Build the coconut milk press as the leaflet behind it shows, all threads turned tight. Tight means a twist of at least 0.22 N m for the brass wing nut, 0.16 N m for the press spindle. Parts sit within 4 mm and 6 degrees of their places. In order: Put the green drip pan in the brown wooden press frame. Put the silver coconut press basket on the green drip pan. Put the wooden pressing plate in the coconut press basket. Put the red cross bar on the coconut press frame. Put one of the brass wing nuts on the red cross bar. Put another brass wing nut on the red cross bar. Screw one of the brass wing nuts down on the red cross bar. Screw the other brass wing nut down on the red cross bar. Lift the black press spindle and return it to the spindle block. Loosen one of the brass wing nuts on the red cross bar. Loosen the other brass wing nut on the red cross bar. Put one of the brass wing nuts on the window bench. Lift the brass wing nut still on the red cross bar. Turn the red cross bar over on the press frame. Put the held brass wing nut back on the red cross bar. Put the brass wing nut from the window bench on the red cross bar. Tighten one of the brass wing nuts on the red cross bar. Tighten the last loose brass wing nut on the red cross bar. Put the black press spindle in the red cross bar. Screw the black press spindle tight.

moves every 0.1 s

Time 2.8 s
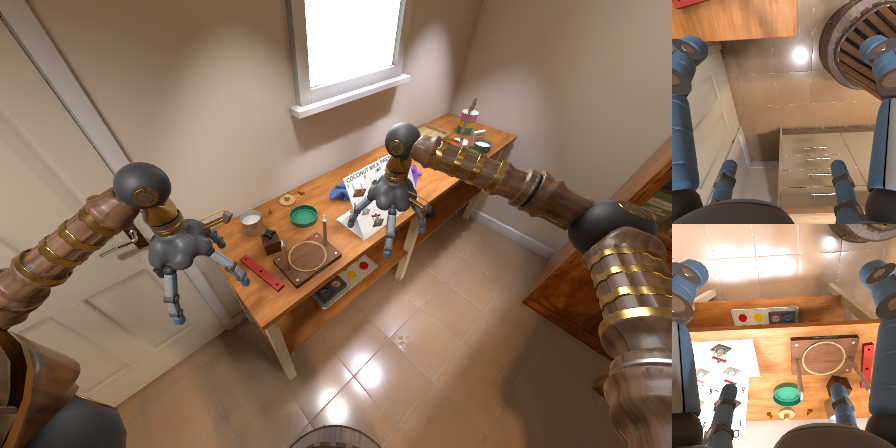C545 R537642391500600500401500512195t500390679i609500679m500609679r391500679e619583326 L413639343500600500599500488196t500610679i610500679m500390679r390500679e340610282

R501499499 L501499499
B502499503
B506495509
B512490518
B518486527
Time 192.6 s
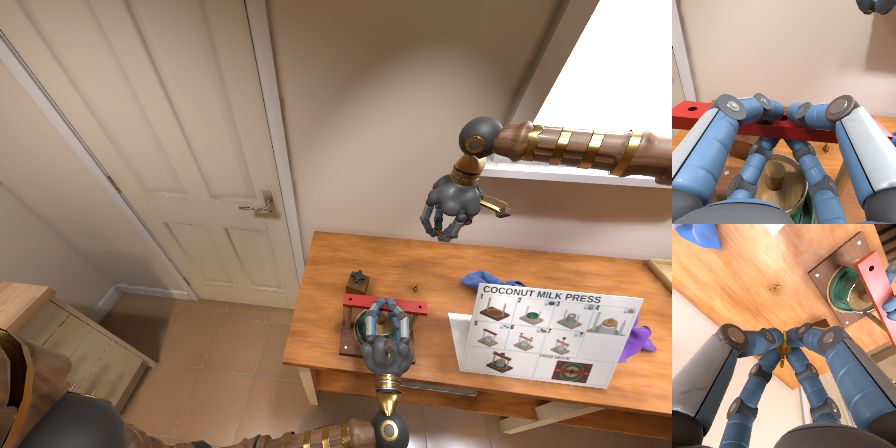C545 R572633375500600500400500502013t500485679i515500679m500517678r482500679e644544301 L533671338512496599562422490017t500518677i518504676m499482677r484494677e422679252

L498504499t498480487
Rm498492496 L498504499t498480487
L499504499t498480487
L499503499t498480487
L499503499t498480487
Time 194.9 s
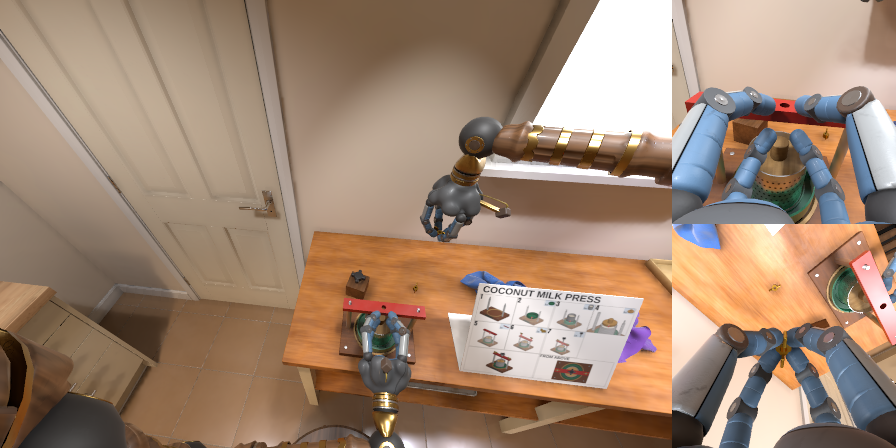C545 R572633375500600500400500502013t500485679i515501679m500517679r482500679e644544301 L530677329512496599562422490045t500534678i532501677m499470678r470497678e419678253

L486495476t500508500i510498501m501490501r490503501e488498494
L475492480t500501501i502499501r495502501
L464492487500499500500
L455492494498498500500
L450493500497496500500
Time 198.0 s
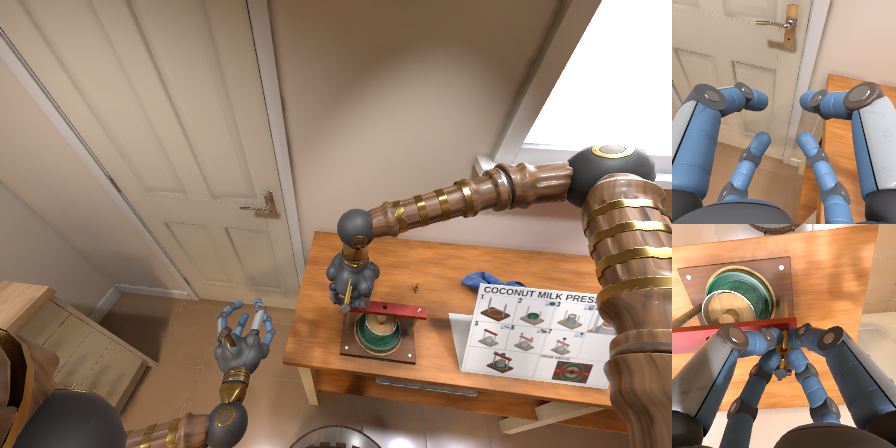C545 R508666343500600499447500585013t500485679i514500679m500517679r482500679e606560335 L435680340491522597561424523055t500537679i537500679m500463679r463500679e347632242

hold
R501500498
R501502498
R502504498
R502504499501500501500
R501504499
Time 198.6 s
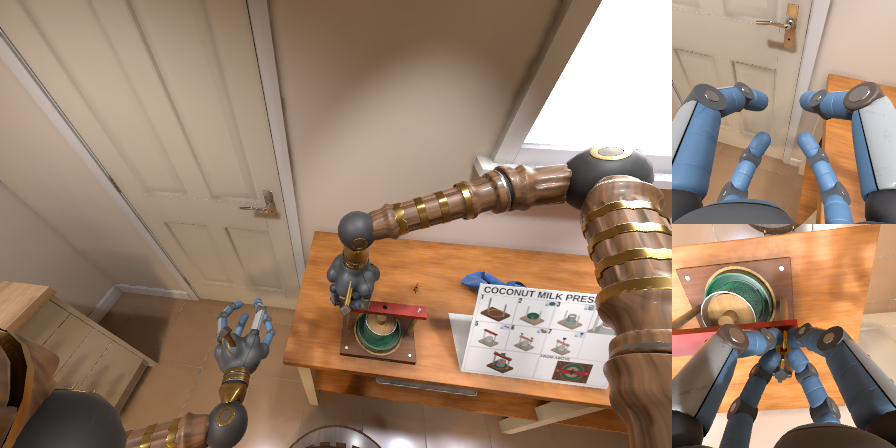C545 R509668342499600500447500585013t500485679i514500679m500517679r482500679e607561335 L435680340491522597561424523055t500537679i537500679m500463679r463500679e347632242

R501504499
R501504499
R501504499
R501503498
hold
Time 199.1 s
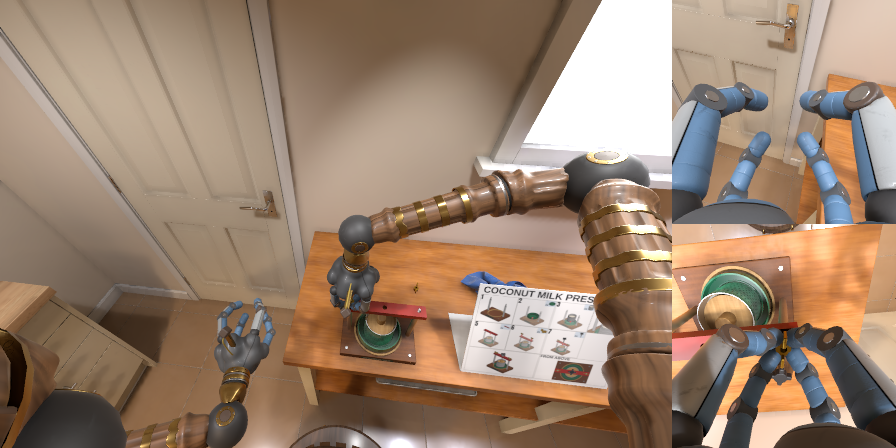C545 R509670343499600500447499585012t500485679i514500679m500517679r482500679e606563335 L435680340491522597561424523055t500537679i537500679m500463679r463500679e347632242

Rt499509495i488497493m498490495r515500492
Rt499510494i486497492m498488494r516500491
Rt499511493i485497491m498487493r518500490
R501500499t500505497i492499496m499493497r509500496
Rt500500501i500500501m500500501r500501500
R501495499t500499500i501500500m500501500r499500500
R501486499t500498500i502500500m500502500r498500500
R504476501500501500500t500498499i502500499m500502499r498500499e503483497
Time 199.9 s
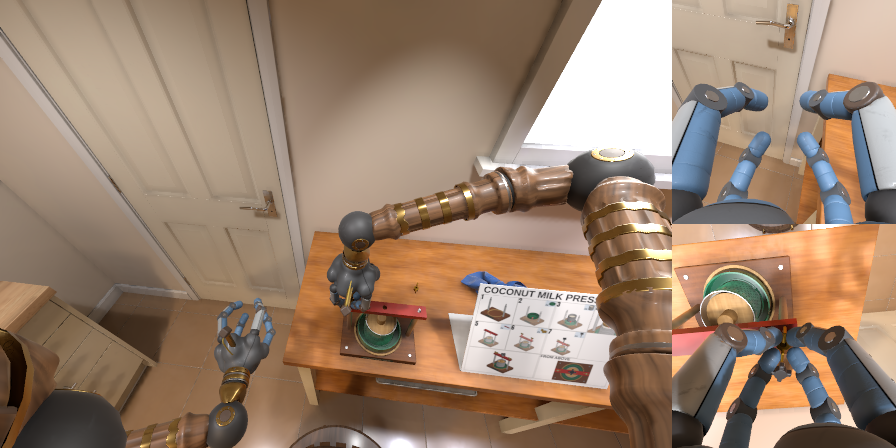C545 R509666343499600500447499585016t500483679i516501680m500519679r480500679e607561335 L435680340491522597561424523055t500537679i537500679m500463679r463500679e347632242

R511468504500502500500t500497500i503500500m500503500r497500500e509477493
R522470512500504500500t500492500i510499500m500508500r492500500e521480487
R536480521500506500500t500487500i514499500m500513500r487500500e529488482
R547496527499507500500t500483500i518499500m500517500r483500500e534497479
R550513529499506500500t500486500i515500500m500514500r486500500e532505480
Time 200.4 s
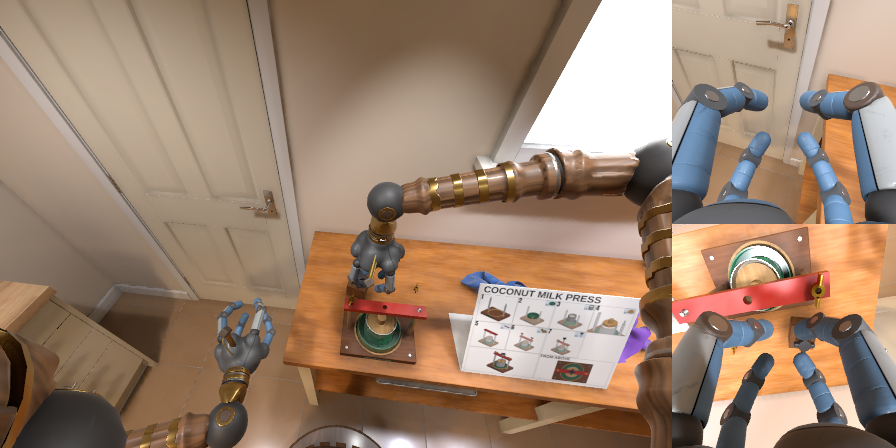C545 R526656353499600500456500590046t500467679i531500679m500533679r466500679e620552327 L435679340491522597561424523055t500537679i537500679m500463679r463500679e347632243

R549526528500505500500t500491500r492500500 L501499499
R546533526501504499500
R544537525501504499500e517521489
R542539524501504500500e514522490
R541541523501503500500e512524491
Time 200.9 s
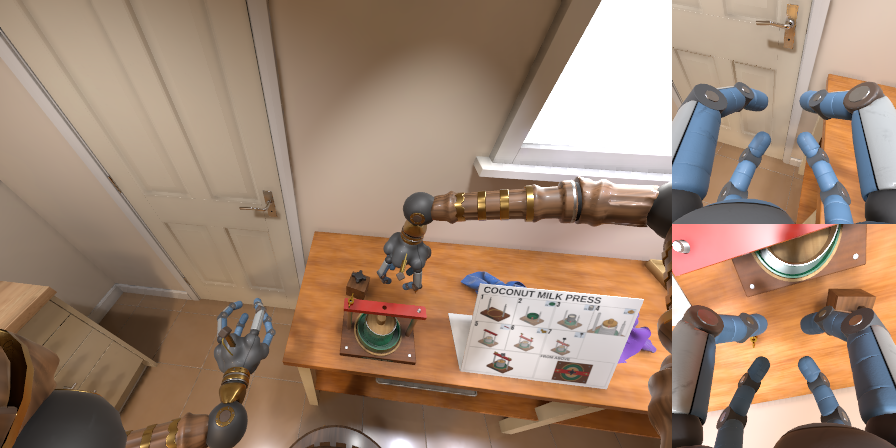C545 R551677368499600499463500593058t500461679i538500679m500539679r461500679e632563318 L435680340491522597561424523055t500537679i537500679m500463679r463500679e347632242

R541543522501503499500e508527493
R539544522501503499500e506528494
R538545521501502500500e504529495
R534543519501502500500e501530496
R527541516501502499500e498527498
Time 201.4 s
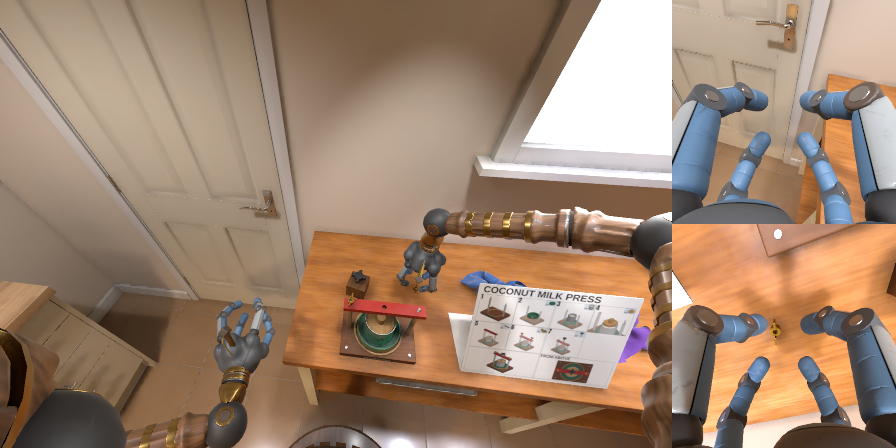C545 R572701380499600499467501594058t500461679i538500679m500539679r461500679e635579314 L434679340491522597561424523055t500537679i537500679m500463679r463500679e346633242

R519534510e495522501
R509524505501501500500e496518500
R503512502e497508501
R500505499e497504502
R500500499501500499500
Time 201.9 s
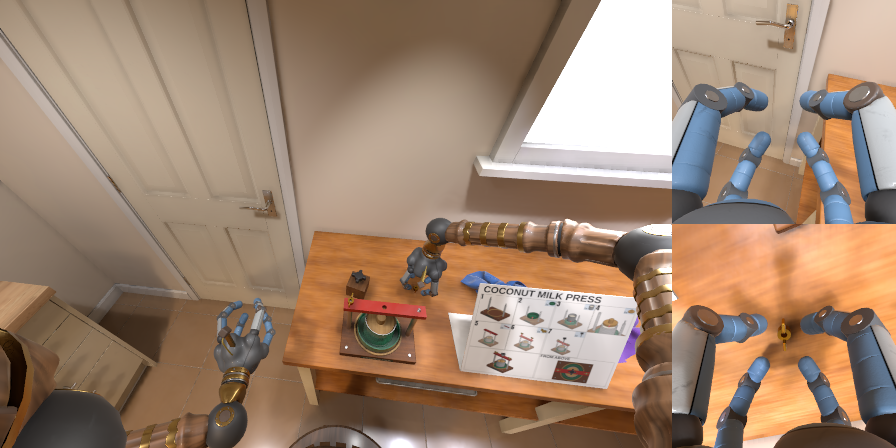C545 R576711382500600499468500595058t500461679i538500679m500539679r461500679e634586314 L434679340491522597561424523055t500537679i537500679m500463679r463500679e346632242

hold
hold
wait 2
R499499499
hold
R499499499
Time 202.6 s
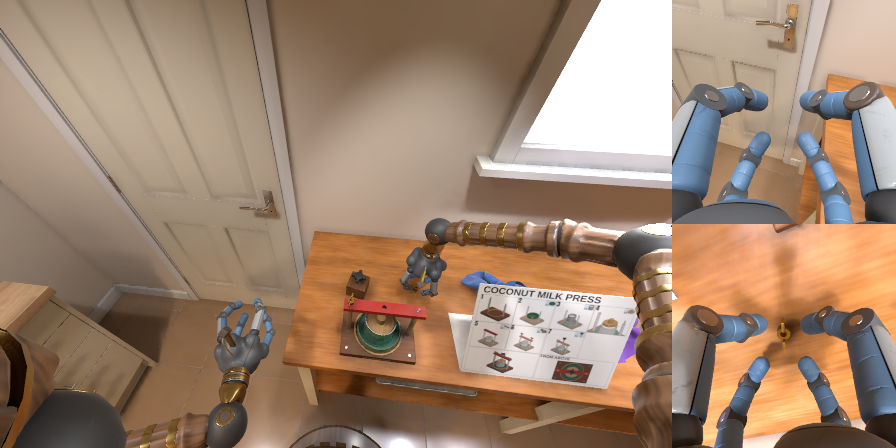C545 R576711382500600500468500595058t500461679i538500679m500539679r461500679e634586315 L435679340491522597561424523055t500537679i537500679m500463679r463500679e347632242

hold
hold
R501506499500497500500t500503500i496500500m500497500r502500500
R501512499500494500500t500505500i494500500m500495500r505500500
R500513499t500505500m500495500
R500512499500498500500t500505500i494500500m500495500r505500500
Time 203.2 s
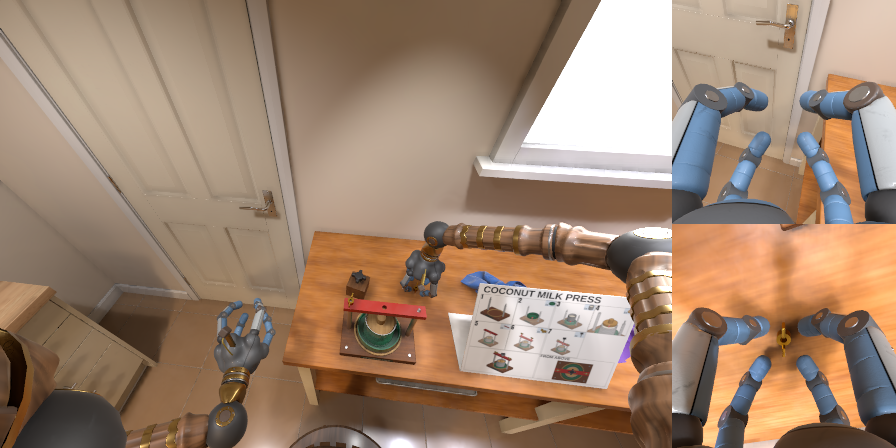C545 R576715382500600500463500593050t500465679i534500679m500535679r464500679e633589315 L434679340491522597561424523055t500537679i537500679m500463679r463500679e346632242

R500509499t500505500i494500500m500495500r505500500
R500506499t500505500i494500500m500495500r505500500
R500503499t500505500i494500500m500495500r505500500
Rt500505500i494500500m500495500r505500500
Rt500505500i494500500m500495500r505500500
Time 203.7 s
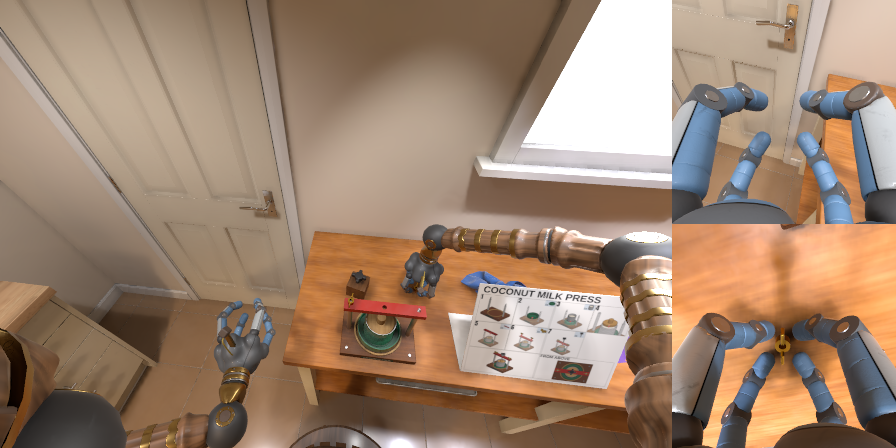C545 R576718383500600500462500593036t500473679i526500679m500528679r471500679e632591315 L435680340491522597561424523055t500537679i537500679m500463679r463500679e347632243

Rt500505500i494500500m500495500r505500500
Rt500505500i494500500m500495500r505500500
Rt500505500i494500500m500495500r505500500
Rt500505500i494500500m500495500r505500500
Rt500505500i494500500m500495500r505500500
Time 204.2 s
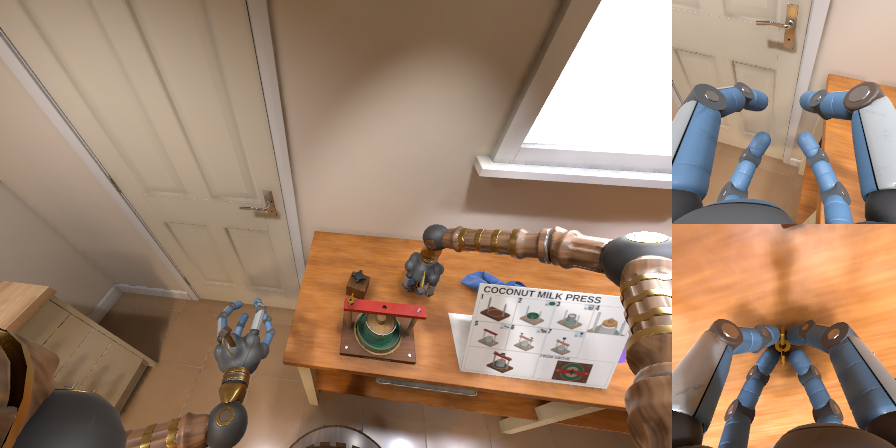C545 R576718383500600500462500593021t500480679i518500679m500522679r478500679e632591315 L435680340491522597561424523055t500537679i537500679m500463679r463500679e347632243

Rt500505500i494500500m500495500r505500500
Rt500505500m500495500r505500500
Rt500500499i500500499m500494500r501500500
Rt500503498i495500497m500496498r505500497
Rt500507496i489500494m500491495r510500495
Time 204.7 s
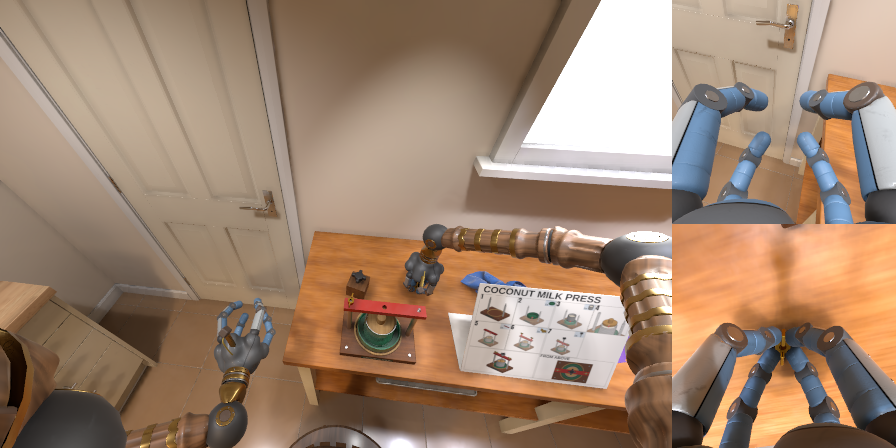C545 R576718383500600500462500593014t500483679i515500679m500517680r480500680e632591315 L435680340491522597561424523055t500537679i537500679m500463679r463500679e347632243

Rt500512494i483500491m500487491r515500491
R500500497i483500491m500486492r516500492
R500492497
R500480497i485499491e504486500
R498463494500499500500t500509496i487499493m500489494r514499493e509473498
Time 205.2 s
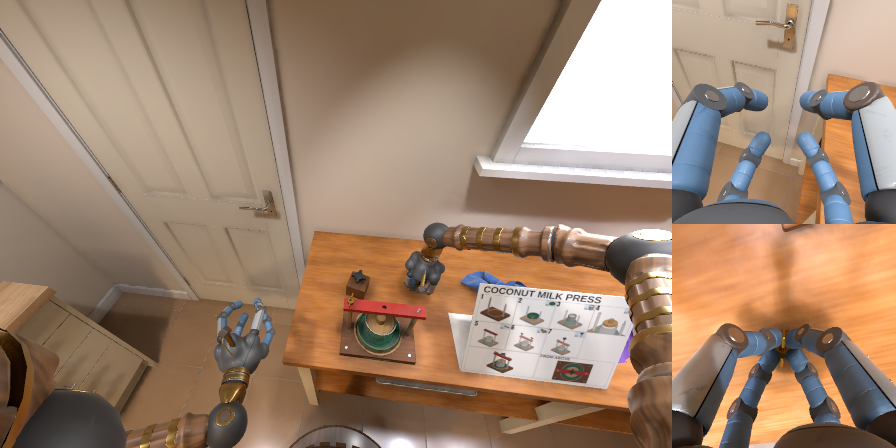C545 R576714382500600500462500593012t500485679i513500679m500516678r481500679e633588315 L434679340491522597561424523055t500537679i537500679m500463679r463500679e346632242

R496450489500498500500t500507496i490499494m500491495r512499494e513467494
R494443483500498501500i489499494m500490495r513499493e514462492
R492440478500498501500t500509495i487499493m500489494r514500492e513459491
R490440474499498500500t500510495i485499492m500487493r516500492e512461489 Le500502501
R489441472t500510494i485499491m500486492r516500491e510463488
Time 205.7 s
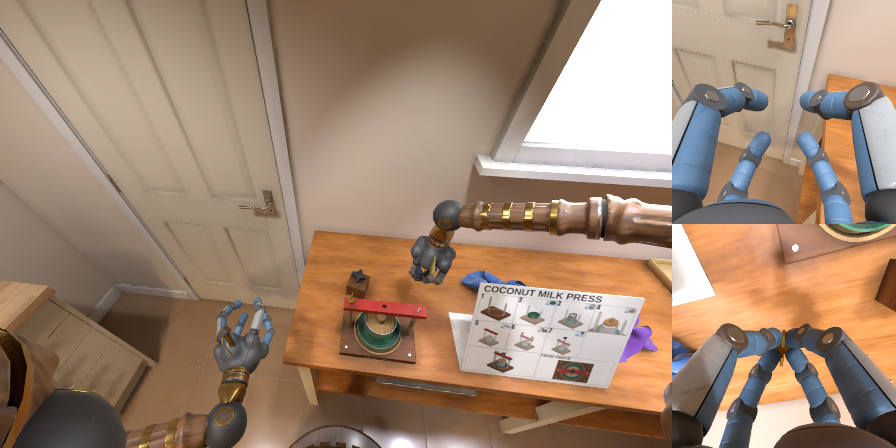C545 R572683372500600501459499591012t500485679i513500679m500516679r481500679e641565309 L434679340491522597561424523055t500537679i537500679m500463679r463500679e346632242

R487445467499499500500e509463487
R485451461499498500500e507466487
R481461453e507472487
R478473447499498501500e505479489
R479491449e502491495
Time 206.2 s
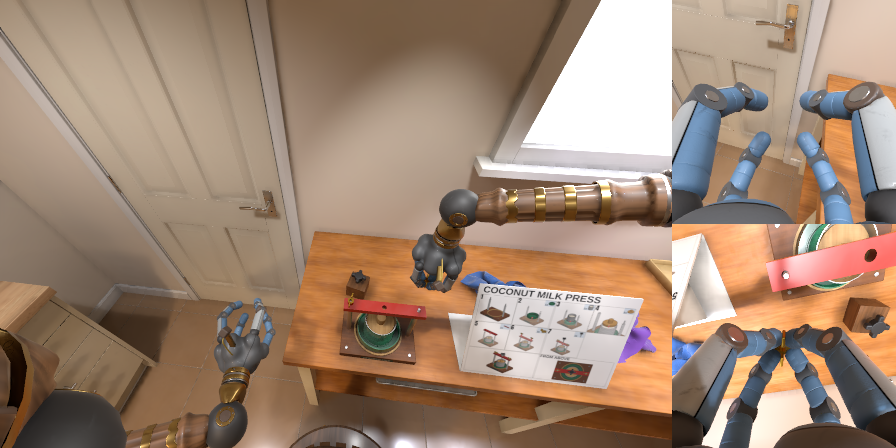C545 R562660350500600501456499590012t500485678i513500679m500516678r481500679e645548301 L435680340491522597561424523055t500537679i537500679m500463679r463500679e347632243

R482507456499499500500e499504502
R489514471499499500500e498511505
R495515487e500511504
R498509495
hold
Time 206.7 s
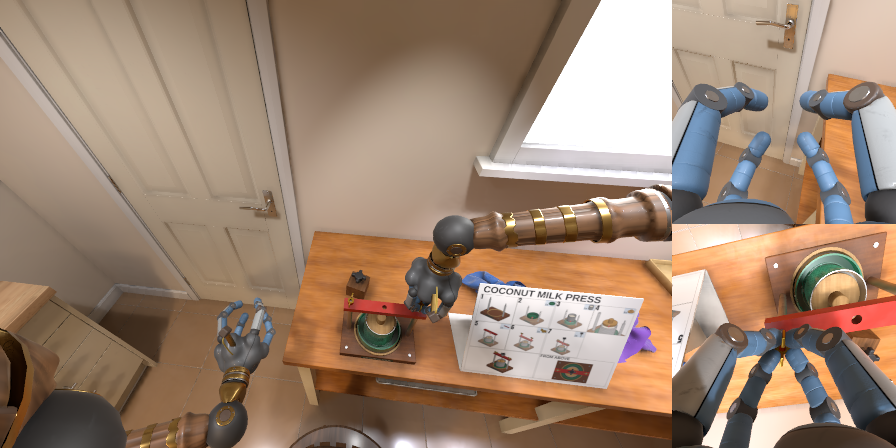C545 R556665337500600501455499589012t500485678i513500679m500516678r481500679e645551303 L435679340491522597561424523055t500537679i537500679m500463679r463500679e347632243

R500499498
Rt500510495m499487493r516499491
hold
hold
R501501499
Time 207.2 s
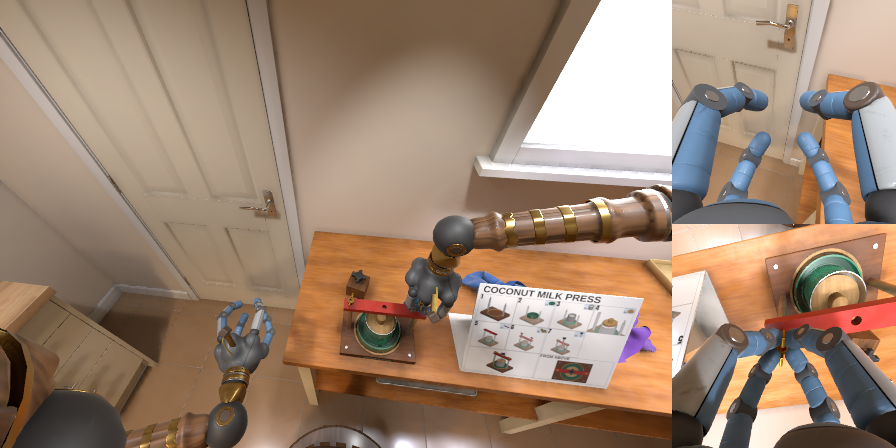C545 R556665337500600500455499589012t500485679i513500679m499516678r481500679e645551303 L435679340491522597561424523055t500537679i537500679m500463679r463500679e347632243

R500502498
R500503498
R500504498
R500505498
R500505499
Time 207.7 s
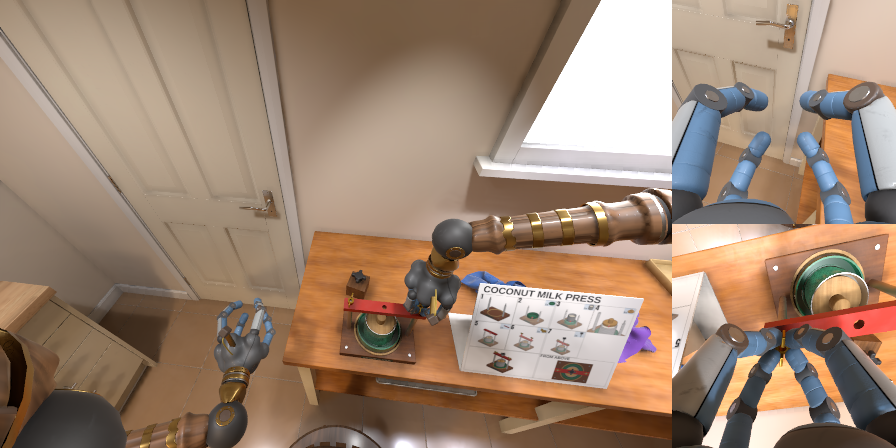C545 R556667336500600500455500589012t500485679i513500679m499516678r481500679e645553303 L435679340491522597561424523055t500537679i537500679m500463679r463500679e347632243

R501504499
R500504499
R500503499
hold
hold
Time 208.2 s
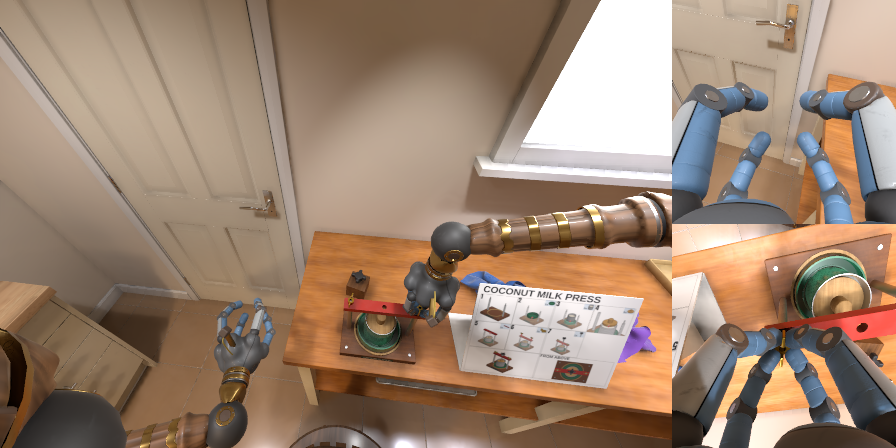C545 R556669336500600500455500589012t500485679i513500679m499516678r481500679e645555304 L435679340491522597561424523055t500537679i537500679m500463679r463500679e347632243

Rt500505497i493499496m499493496r509500495
R500499499t500501500i499500500m500499500r501500500
R500493499t500499500i501500500m500501500r499500500
R500487500t500498500i501500500m500502500r499500500
R495481503t500498499i502500499m500502499r498500499e496487502
R490480506t500497500i503500500m500504500r497500500e492487507
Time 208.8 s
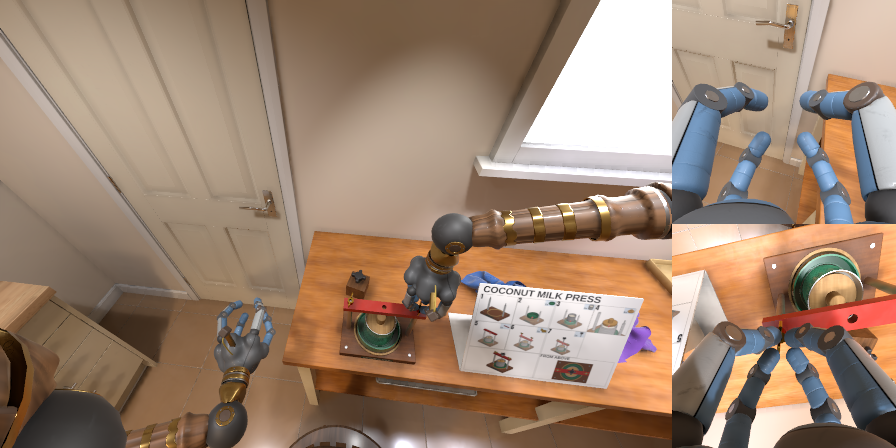C545 R555663338500600501455499589016t500482679i515500679m500518678r479499679e644551303 L434679340491522597561424523055t500537679i537500679m500463679r463500679e346632243

R489486507t500492500i511500500m500509500r492500500e491492509
R490493507t500489500i514500500m500511501r490500500
R494497504r493500500
hold
hold
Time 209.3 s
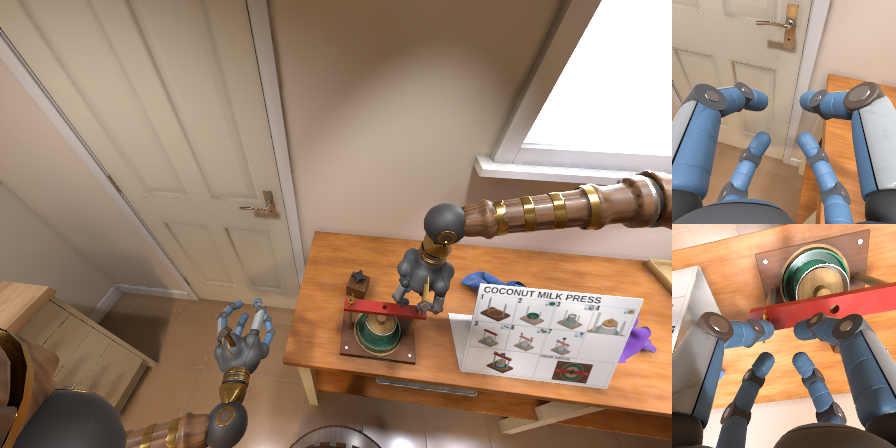C545 R552660340500600500455500589039t500471679i529500678m500529679r470500679e642549306 L435680340491522597561424523055t500537679i537500679m500463679r463500679e347632242

hold
hold
hold
Rt500503500i500500501m500500501r500501501
Rt500517499i496501501m500497502r501501504
Rt500539492i501503508m500501507r499503508
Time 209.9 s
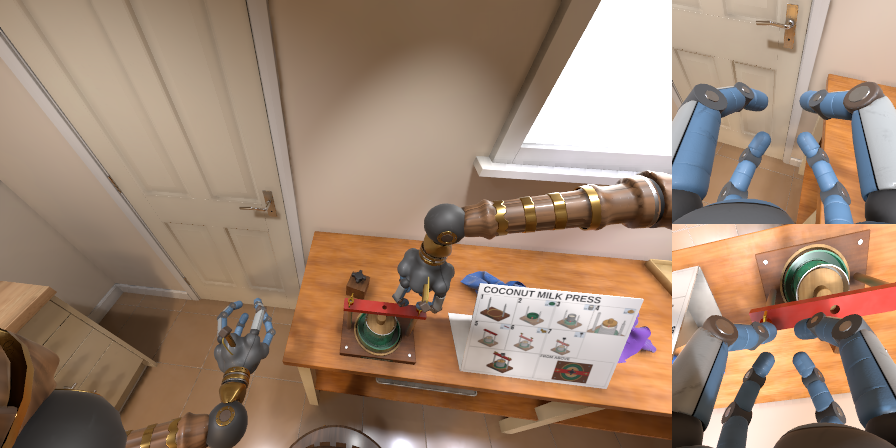C545 R552660340500600500455500589029t500480679i528501680m500529681r469500682e642549306 L435680340491522597561424523055t500537679i537500679m500463679r463500679e347632243

Rt500549485i504505510m500504509r499503508
Rt500539484i504504507m500502507r499503506
Rt500521487i497502502m500498502r498501503
Rt500509493i496501500m500496500r501501501
Rt500502498i496500499m500497499r503500499
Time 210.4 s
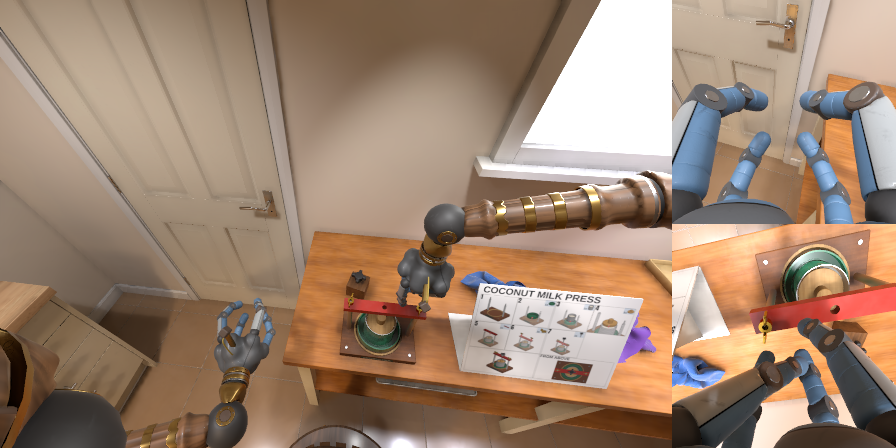C545 R552660340500600500455500589000t500525663i531505689m500532689r466504690e642549306 L435680340491522597561424523055t500537679i537500679m500463679r463500679e347632243

Rt500497502i487498488m500493491r507499491
Rt500486510i496496471m500494471r506497471
Rt500482512i506496452m500500451r498497451
Rt500484511i514497459m500506450r491498457
Rt500484511m501499462r489499474
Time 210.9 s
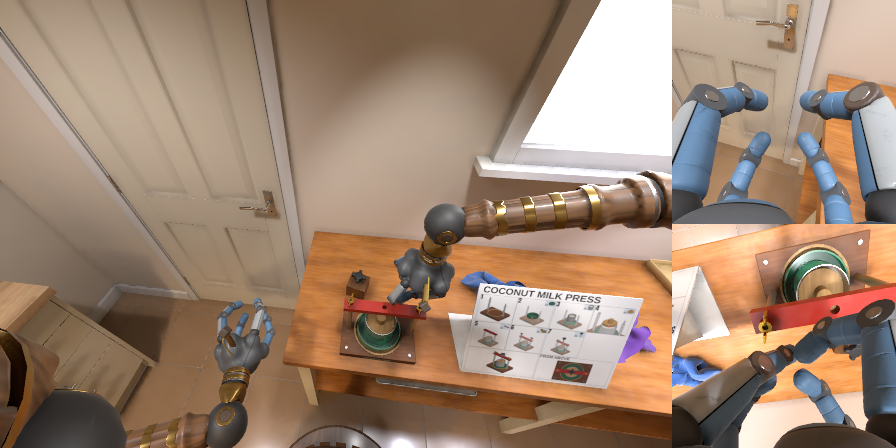C545 R552660340500600500455499589002t500509674i528501640m499530639r472500640e642549306 L435680340491522597561424523055t500537679i537500679m500463679r463500679e347632243

Rt500489506i507499493m501504490
Ri505500496m500503497r495500496
Ri503500496r497500496
R501504499
R501513499499500500500
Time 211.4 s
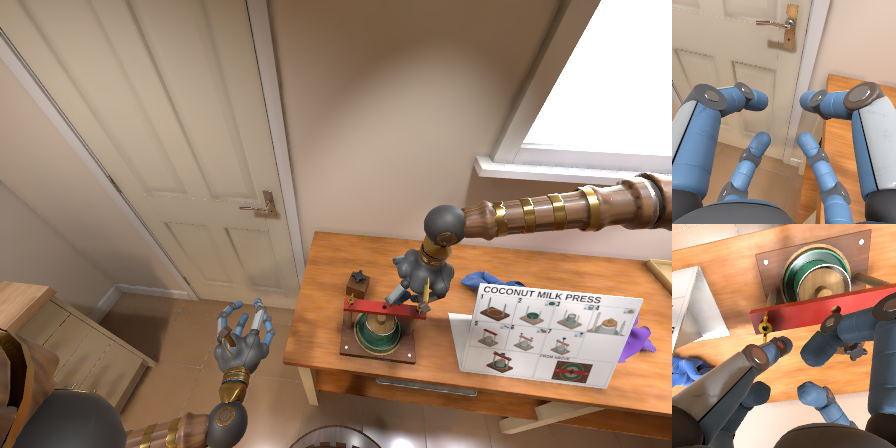C545 R552662340500600500455500589015t500500679i534500633m500534632r466500633e642550307 L435680340491522597561424523055t500537679i537500679m500463679r463500679e347632243

R501518499r500500499
R500517499
R506511502500498499500
R515504507500494500500e505497494
R522500504501492500500
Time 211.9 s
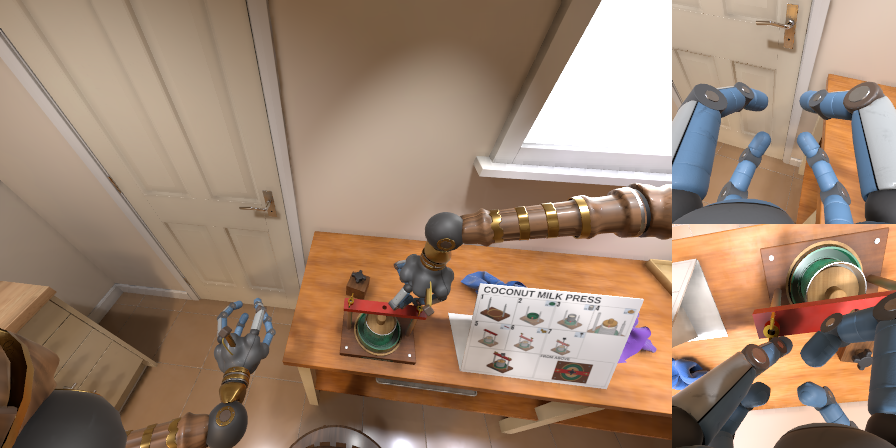C545 R556668342500600499450501586013t500501678i534500632m500534632r466500632e643554307 L435680340491522597561424523055t500537679i537500679m500463679r463500679e347632242

R525499494501491500500
R520500484500491500500
R511500476500491500500t500497502
R498500475500492500500t500496502
R485500479500492500500t500496502e492499509
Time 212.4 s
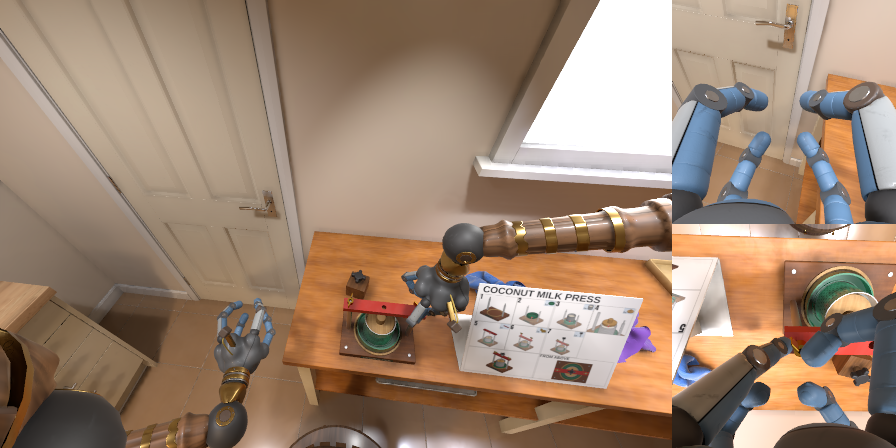C545 R561668333500600500436500577015t500500679i534500632m500534632r466500632e648552299 L434679340491522597561424523055t500537679i537500679m500463679r463500679e346632243

R477500489500491500500
R475499502500491500500
R479499513499491500500
R489500521499491500500t500502499
R502500523500492500500t500503499
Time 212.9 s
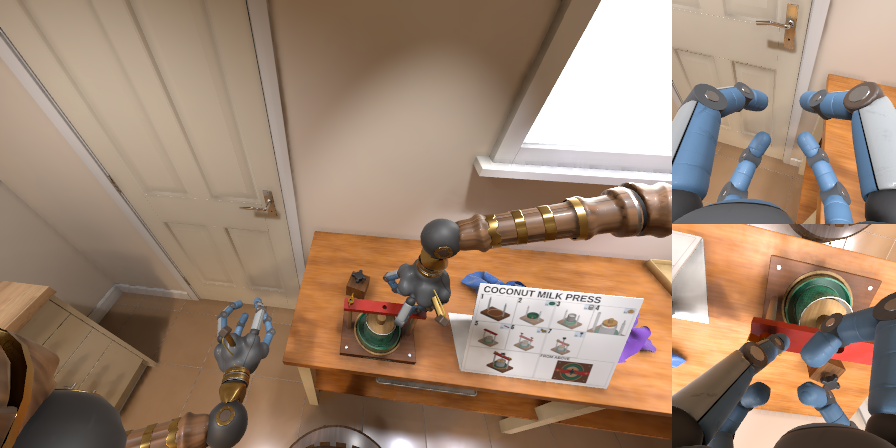C545 R552668338500600499423501564018t500496680i534500632m500534632r466500632e641553309 L435680340491522597561424523055t500537679i537500679m500463679r463500679e347632243

R514499519501492500500t500504498e503495496
R523499511501491500500t500504498e508492489
R527500499501491500500e516493481
R523501487501492500500e515495481
R515501477500492500500t500497502e512495484
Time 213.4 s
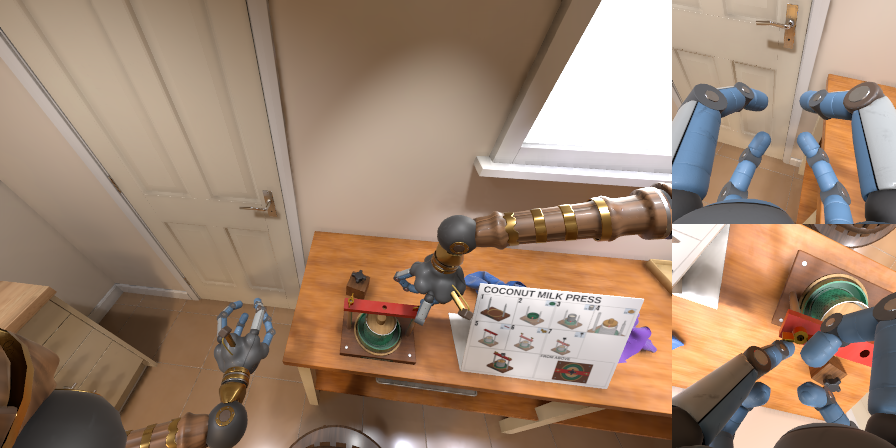C545 R562668339500600500414500551011t500504677i534500632m500534632r466500632e645549302 L434679340491522597561424523055t500537679i537500679m500463679r463500679e346632242

R502500474500491500500t500496503e506497492
R489499477500491500500t500496502e498500503
R479499486500492500500t500497501e488503515
R474500498500492500500t500499500e483503522
R478500510499491500500e483504521
